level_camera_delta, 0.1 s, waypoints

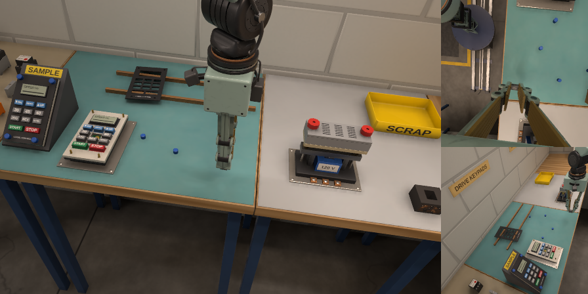R 47 566 552, 2 100 0, 17 0 98, 21. Camera 669, 5 70 71, 100 -6 0

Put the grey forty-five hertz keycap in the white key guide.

R420500530500544503495
